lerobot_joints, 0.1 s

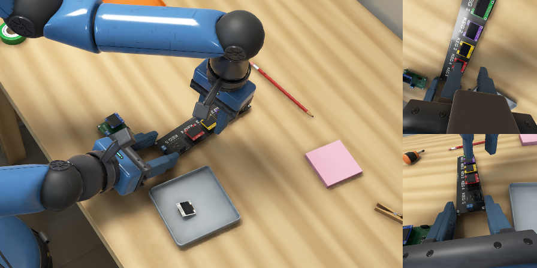R joints -39 18 58 64 -23 109, 522 243 868, 43 81 -40, 88 -47 0, 49. L joints 9 32 68 -2 -106 63, 593 308 919, -11 2 -99, 95 -29 -11, 30. Torso joints 744. Camera 761 -370 1844, -15 56 -81, 93 35 7
{"right_j1.pos": -38.9, "right_j2.pos": 17.7, "right_j3.pos": 57.8, "right_j4.pos": 63.6, "right_j5.pos": -23.3, "right_j6.pos": 108.6, "right_grip.pos": 52, "left_j1.pos": 9.4, "left_j2.pos": 32.4, "left_j3.pos": 67.6, "left_j4.pos": -2.0, "left_j5.pos": -106.0, "left_j6.pos": 63.0, "left_grip.pos": 31, "t1.pos": 744.3}

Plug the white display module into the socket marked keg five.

{"right_j1.pos": -38.9, "right_j2.pos": 17.7, "right_j3.pos": 57.7, "right_j4.pos": 63.8, "right_j5.pos": -23.3, "right_j6.pos": 108.5, "right_grip.pos": 43, "left_j1.pos": 6.4, "left_j2.pos": 33.8, "left_j3.pos": 65.0, "left_j4.pos": 1.2, "left_j5.pos": -105.9, "left_j6.pos": 84.1, "left_grip.pos": 31, "t1.pos": 744.3}
